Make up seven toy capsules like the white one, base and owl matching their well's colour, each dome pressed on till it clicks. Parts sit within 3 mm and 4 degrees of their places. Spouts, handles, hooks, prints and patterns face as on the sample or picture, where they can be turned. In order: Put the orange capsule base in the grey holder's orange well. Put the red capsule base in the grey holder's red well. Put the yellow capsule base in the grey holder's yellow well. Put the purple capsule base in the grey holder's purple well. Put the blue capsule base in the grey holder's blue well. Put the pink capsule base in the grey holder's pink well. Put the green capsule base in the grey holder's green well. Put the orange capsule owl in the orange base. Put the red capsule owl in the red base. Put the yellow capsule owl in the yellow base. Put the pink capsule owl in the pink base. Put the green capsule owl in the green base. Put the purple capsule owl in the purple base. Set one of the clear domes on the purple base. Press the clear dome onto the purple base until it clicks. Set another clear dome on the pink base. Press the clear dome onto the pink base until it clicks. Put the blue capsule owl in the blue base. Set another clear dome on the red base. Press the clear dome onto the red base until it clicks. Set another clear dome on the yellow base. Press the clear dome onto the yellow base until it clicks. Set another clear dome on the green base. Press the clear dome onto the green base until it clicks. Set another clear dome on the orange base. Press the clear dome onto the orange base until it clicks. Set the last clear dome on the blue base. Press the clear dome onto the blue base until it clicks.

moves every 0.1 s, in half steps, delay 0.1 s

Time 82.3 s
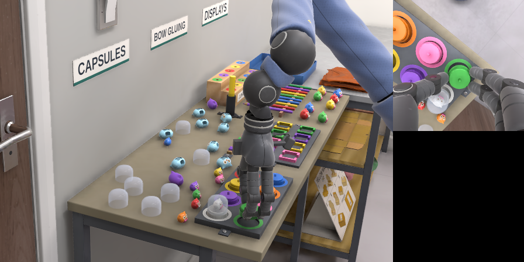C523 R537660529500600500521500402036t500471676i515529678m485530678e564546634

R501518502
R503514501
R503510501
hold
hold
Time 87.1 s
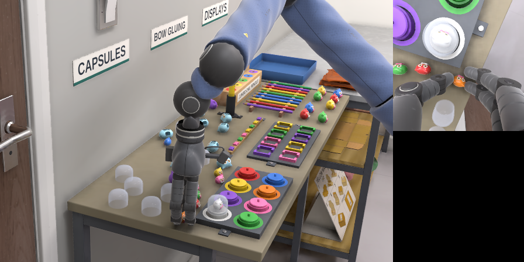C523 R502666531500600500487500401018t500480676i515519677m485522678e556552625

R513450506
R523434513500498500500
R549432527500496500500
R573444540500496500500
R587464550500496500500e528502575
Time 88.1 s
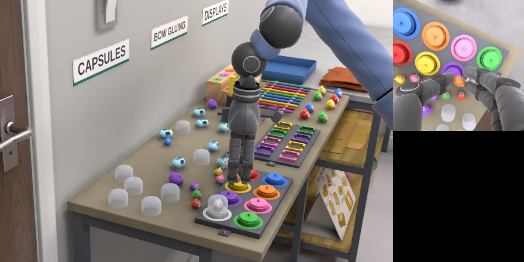C523 R534650551499600499494499400017t500480677i515518677m485522679e570549653

R588504549e542502559
R576508541501498497500e558478540
R552510528e548476521
R529512514502498499500e524490510
R511508505e507500503
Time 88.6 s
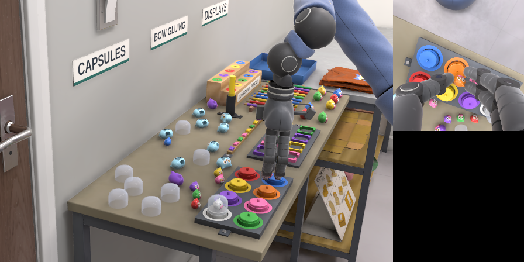C523 R552652562499600500497500400017t500480677i515518677m485522679e582547668

Re499504503
hold
hold
R502508503500502500500
R502520503500504500500
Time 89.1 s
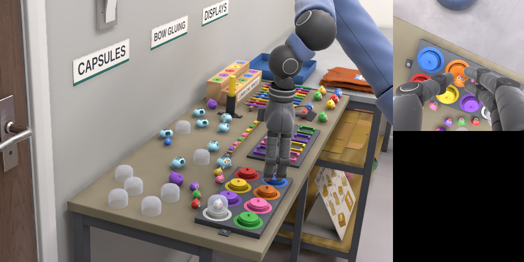C523 R553653563499600500497500400017t500480677i515518677m485522679e583547668

R502524503499504498500
R503522501
R502516499
R502508499501500502500
hold
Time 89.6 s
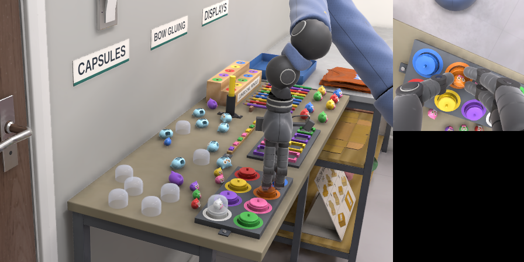C523 R553660563500600500495500400017t500480677i515518677m485522679e580550668

hold
hold
Rt500501500m500497499
Rt500501500m500499500
Rt500498500i500502500m500502500
Rt500497500i500503500m500503500
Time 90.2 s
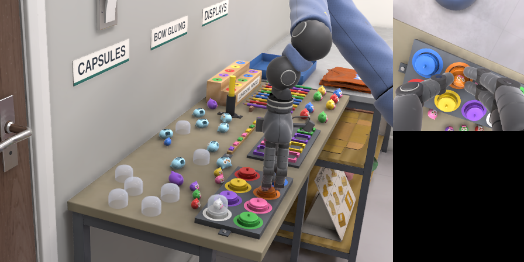C523 R553660563500600500495500400018t500480677i515518677m485522679e580550668

Rt500497500m500504500
hold
Rt500498500i500502501m500500499
hold
R502494499500502500500t500495500i500505501m500501500
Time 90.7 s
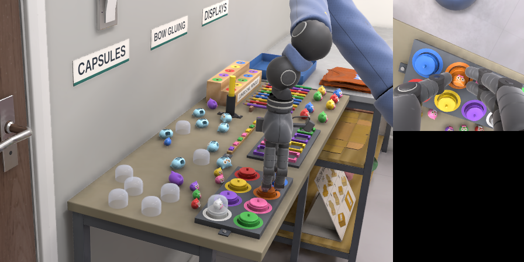C523 R553660563500600500495500400025t500476677i515522678m485525678e580550668

R499486498m500502500
R482482495500508500500i500504500
R461484488500518500500
R439488481500530500500
R421488476500542500500
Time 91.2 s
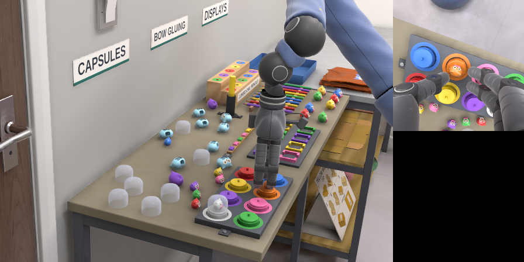C523 R547657561501600500485500401033t500472677i515526678m485527678e579548666

R410488474498552501500t500502500i500499500m500498500
R407488473499556503500
R408488475499558503500
R410488474499556503500i500499500
R416492475499548503500
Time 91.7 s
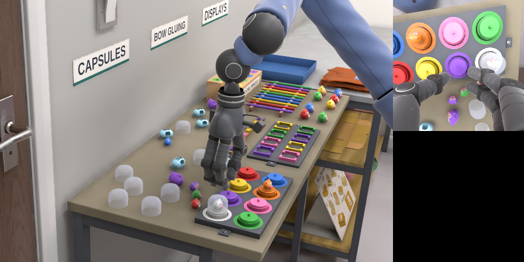C523 R519654553501600500436500423029t500473677i515526678m485525678e570547649

R428496479499536503500
R448500484499524503500
R470506491499514503500
R488506496499508503500
hold
